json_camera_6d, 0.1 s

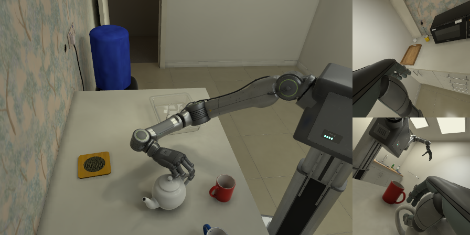R 42 245 1154, 47 82 33, 73 -16 -66, 29, tips 19 32 147, 28 79 149, 7 79 149, -12 49 75, -25 46 68. L 787 247 514, -6 79 61, 59 -47 66, 114, tips 18 13 147, 25 -124 148, 5 -124 149, -15 -125 145, -33 -123 122. Camera 994, 6 -79 -61
{"right": {"position": [0.042, 0.245, 1.154], "rotation": [0.485, -0.553, 0.678, 0.735, -0.163, -0.659], "gripper": 0.029, "thumb": [0.019, 0.032, 0.147], "index": [0.028, 0.079, 0.149], "middle": [0.007, 0.079, 0.149], "ring": [-0.012, 0.049, 0.075], "little": [-0.025, 0.046, 0.068]}, "left": {"position": [0.787, 0.247, 0.514], "rotation": [-0.802, -0.402, 0.442, 0.595, -0.465, 0.656], "gripper": 0.114, "thumb": [0.018, 0.013, 0.147], "index": [0.025, -0.124, 0.148], "middle": [0.005, -0.124, 0.149], "ring": [-0.015, -0.125, 0.145], "little": [-0.033, -0.123, 0.122]}}

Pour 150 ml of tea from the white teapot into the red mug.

{"right": {"position": [0.034, 0.226, 1.150], "rotation": [0.527, -0.561, 0.639, 0.698, -0.143, -0.702], "gripper": 0.043, "thumb": [0.017, 0.024, 0.147], "index": [0.028, 0.088, 0.149], "middle": [0.007, 0.088, 0.149], "ring": [-0.012, 0.049, 0.076], "little": [-0.025, 0.046, 0.069]}, "left": {"position": [0.788, 0.247, 0.514], "rotation": [-0.802, -0.402, 0.441, 0.594, -0.465, 0.657], "gripper": 0.114, "thumb": [0.018, 0.013, 0.147], "index": [0.025, -0.124, 0.148], "middle": [0.005, -0.124, 0.149], "ring": [-0.015, -0.125, 0.145], "little": [-0.033, -0.123, 0.122]}}
